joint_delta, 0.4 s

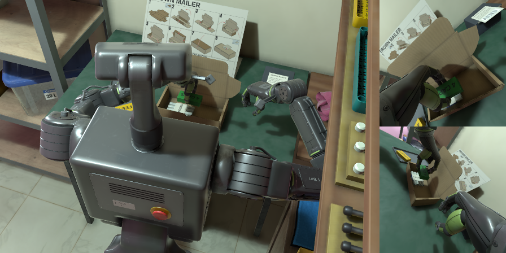R joints 34 51 -28 110 71 -67 -9, 491 -207 967, 10 12 -99, 70 69 15, 28, tips 15 25 124, 23 68 125, 7 68 126, -10 40 66, -22 39 59. L joints 56 15 -59 100 25 -96 57, 519 17 947, -1 1 -100, -100 5 1, 36, tips 15 -19 124, 23 -70 125, 6 -70 125, -10 -42 56, -22 -42 50. Torso joints 448. Base. Camera -447 -188 1889, 65 14 -75, 23 -97 2

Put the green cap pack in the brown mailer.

R501499499501498500501500t500499500i500500500m500500500r500500500l500500500 L471415451389435573522485t501486497i499508498m500507498r500500500l500500500 B500500500
